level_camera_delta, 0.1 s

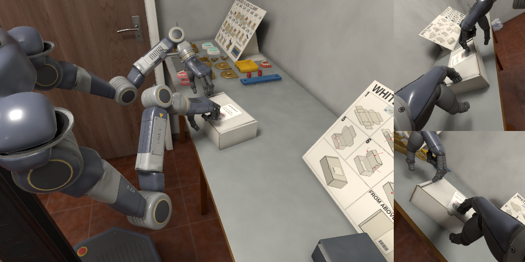R 13 524 712, 25 95 16, 80 -30 52, 60, tips 15 10 124, 23 84 125, 5 85 124, -10 40 66, -22 39 59. L 0 516 902, 12 99 -11, -68 16 72, 59, tips 15 -10 124, 24 -84 125, 6 -84 124, -10 -41 66, -22 -39 59. Base. Camera 598, -2 62 78, 100 3 0

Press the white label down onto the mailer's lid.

R497509506498499503498t500500500i500500500m502498502r500500499l500500500 L499511501501500503499t500500500i500501500m501501503r500500500l501500500 B500500500
